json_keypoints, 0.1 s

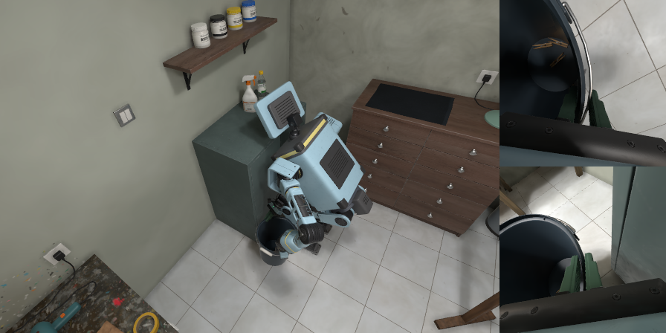R 264 274 376, 29 71 -65, 89 -45 -9, 10. L 47 428 340, 8 -8 -99, -66 74 -12, 20. Camera -356 1121 1949, 46 -54 -70, -82 -57 -9
{"right": {"points": [229.2, 189.0, 453.9, 250.9, 280.3, 377.8, 277.3, 267.1, 375.2]}, "left": {"points": [37.9, 438.4, 459.3, 34.4, 443.0, 337.8, 60.5, 413.7, 342.4]}}

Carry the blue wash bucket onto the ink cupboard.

{"right": {"points": [217.0, 190.6, 473.7, 240.8, 273.5, 389.7, 257.8, 263.4, 386.9]}, "left": {"points": [41.7, 453.4, 477.8, 33.2, 443.7, 358.0, 45.8, 428.3, 360.1]}}
